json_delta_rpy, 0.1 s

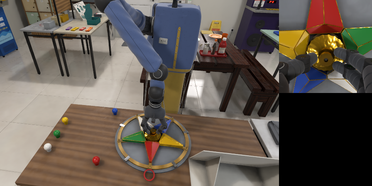R 761 -2 72, 0 0 -100, 0 -100 0, 31, tips 0 -28 176, 15 26 178, -15 26 178. Base. Camera 1482 83 830, -80 -19 -57, -24 97 1

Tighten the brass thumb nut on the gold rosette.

{"arm": {"position": {"x": -0.4, "y": 0.1, "z": -0.3}, "rotation": {"roll": 0.0, "pitch": 0.1, "yaw": 10.7}}}
